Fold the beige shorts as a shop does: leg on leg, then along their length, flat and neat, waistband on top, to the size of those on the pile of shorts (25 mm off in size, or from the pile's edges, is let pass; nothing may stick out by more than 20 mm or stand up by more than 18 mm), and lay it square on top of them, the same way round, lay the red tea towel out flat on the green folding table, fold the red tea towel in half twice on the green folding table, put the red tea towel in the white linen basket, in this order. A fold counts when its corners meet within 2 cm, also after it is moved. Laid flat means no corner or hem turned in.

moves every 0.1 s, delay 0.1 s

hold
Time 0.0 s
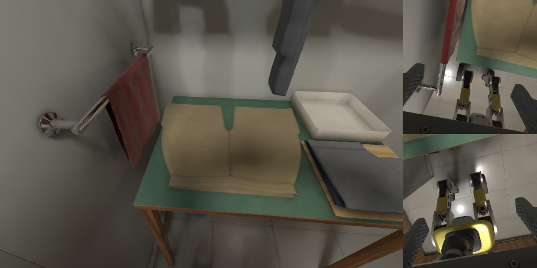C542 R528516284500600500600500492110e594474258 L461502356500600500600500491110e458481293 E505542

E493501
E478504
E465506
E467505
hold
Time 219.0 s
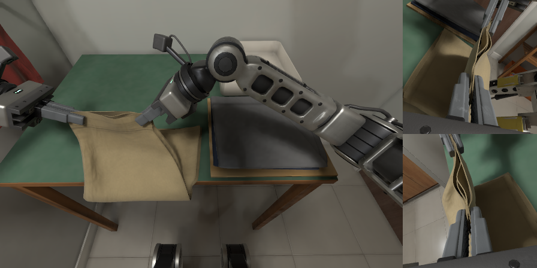C552 R464573319420560493512526596005e571564298 L434574321591541498512469406005e369534252 E500553

R500519518488504500500 L501518518488495502500
R500518518489505498500 L500517517489494503500
R500517518490506497500 L500516517489494504500
R501517517490506496500 L500516516489495504500
R501517517489505496500 L500516516489495504500
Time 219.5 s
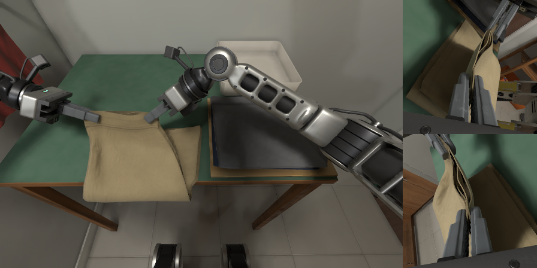C552 R465583329421560488521545587005e567567297 L434583330589546496522450416005e373540262 E500553

R500516517490505497500 L500514516489494504500
R500515516490506497500 L500514515489494505500
R500514515490506497500 L500513514490495504500
R500512515491505497500 L500512514490495504500
R500511513491505496500 L500511513490495504500
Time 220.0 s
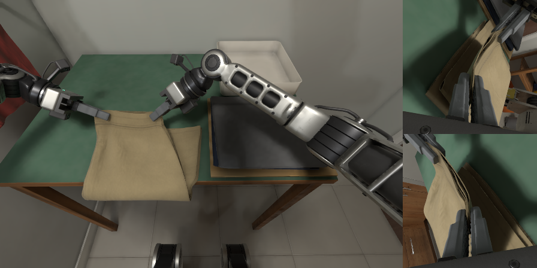C552 R465591338423562483532559574005e561566299 L434591339586551495534436431005e378544271 E500553

R501511512491505496500 L500510512490496504500
R500510511491504497500 L500509511490497504500
R500509511491503497500 L500509510491497504500
R500508510492503497500 L499508509492497504500
R500507509493503497500 L499507509492497504500
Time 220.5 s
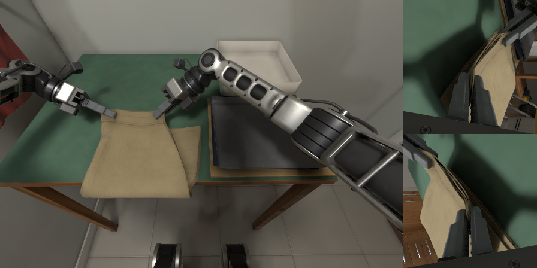C553 R465597344426563478540569561005e553563301 L435596345582556490543428446005e384546280 E500553

R500506509493504497500 L500507508492498504500
R501506508493503497500 L500506508493498503500
R501505508494503498500 L500505507493498503500
R500504507494503498500 L500505506493498503500
R500504506495502498500 L500504506494498503500
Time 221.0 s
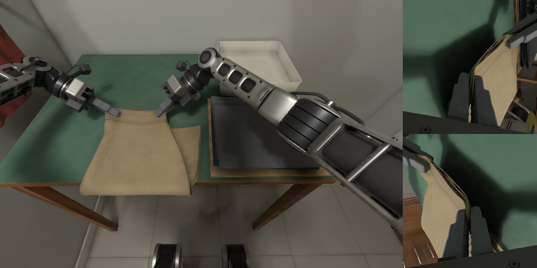C552 R465600349427563474547574549005e545559303 L435600349579560485550424458005e390546287 E500553

R500503505496502498500 L500503505495498502500
R501502503497502499500 L499502503
R501501501
hold
L500500500
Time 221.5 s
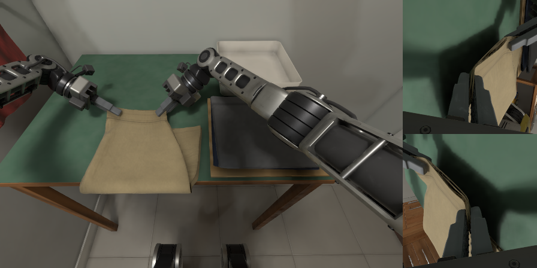C552 R465601350428563472549576544005e540556303 L435601351578560484552423463005e394547291 E500553

hold
L500500500499500501500
R500502500498500499500 L500502500498500501500
R500504500497501498500 L500504500497500502500
R499505500497502498500 L500506500496500502500
R500505500497502498500 L501505501496499502500
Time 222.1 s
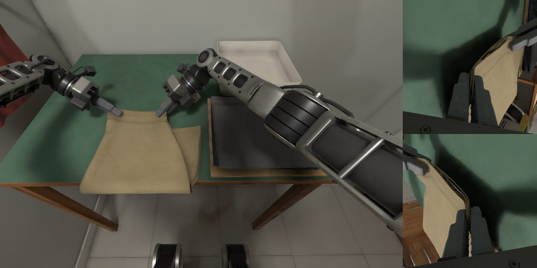C553 R465602350428564471551576541005e538555303 L435602350577561481554423466005e396547291 E500553

R499503500
R499501500499500499500
hold
hold
hold
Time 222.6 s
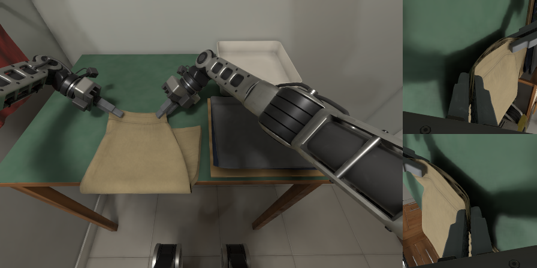C552 R465603350429564470552576539005e535554303 L435603351576562480555423468005e397547293 E500553

hold
hold
R500500499
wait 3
R499499499499500501513 L501499499500500500513
R498498499 L502497499
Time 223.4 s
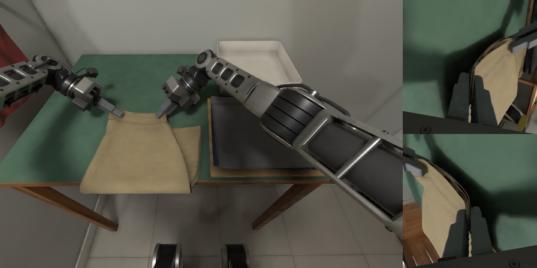C552 R464603350429564470552576539005e536555303 L435603351576562480555423468005e397547293 E500553

R498498499500500500500
hold
R501500500
hold
hold
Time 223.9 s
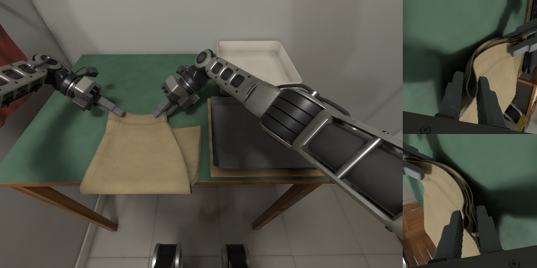C553 R464603349429564470552576539018e536555303 L435602350576562480555423468018e397547292 E500553

hold
R505498500500500500507 L496498499500500500507
R510496500500500500509 L491497499500500500510
R513495500501501498500 L486496500501499502500
R512495501502503496500 L484497500501498503500
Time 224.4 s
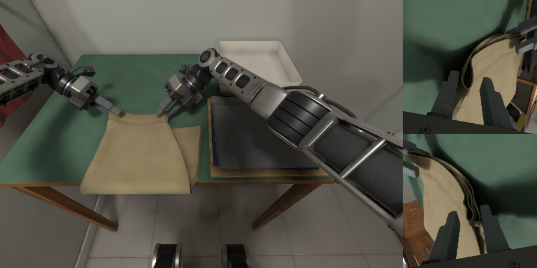C552 R467602349429564470552576539027e540556303 L433602350576562480555423468028e396547292 E500553

R512496501503504495500 L484496500502497504500
R511497501503504495505e522502501 L485496501503497504505
R510495502504504497500 L487495501504498502500
R509493502506503499503 L489493500506499501503
R509492500507503500500 L490492500508499500500
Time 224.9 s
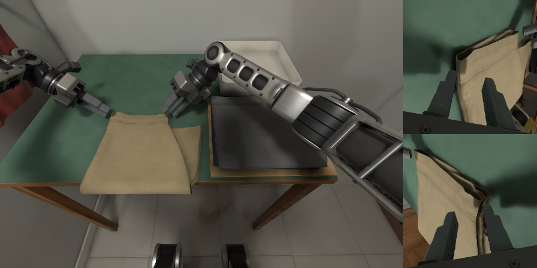C553 R473599350432571480561569540035e552559303 L425599350573567487561428467036e391544288 E500553

R508491499508503500503 L490491500508498499500
R507490498508502501500 L491491499507498499500
R506490498508502501500 L492490497507499500505
R506489497507503501500 L493490497507499500500e487490485
R505489496507502501504 L495490497507499499500e489493486
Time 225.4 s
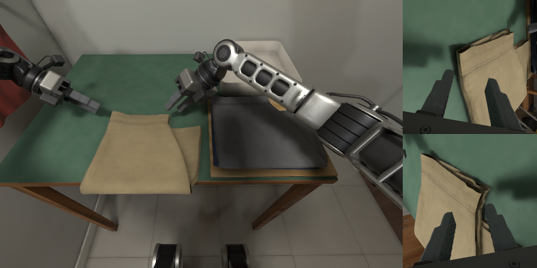C552 R477594349431572494562563547038e564561301 L420594350573568499561433458041e384541281 E500553

R503489496506502501500 L496490497506499499500e490494486
R501490496506502501500 L497491496505499500503e491495487
R501491496505502500500 L499491497505499500500
R501492497504501500500 L500493498504499500500
R501496498
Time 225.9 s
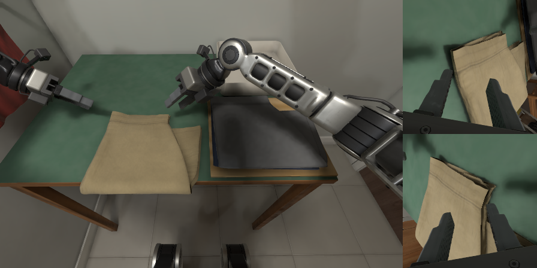C552 R478588347430572505564558551042e571561300 L418589348574567508562437452044e378538274 E500553

L500499500
hold
hold
B498500500
B490500500
B475500501
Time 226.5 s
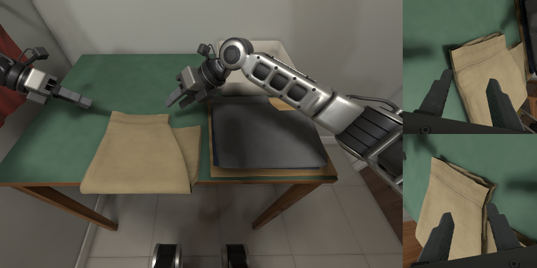C553 R478588347430572505563558551042e572561299 L419589348574567509562438452044e377537273 E500553

B463500501
B460500501
R500499500 B467500500
B483500500
hold
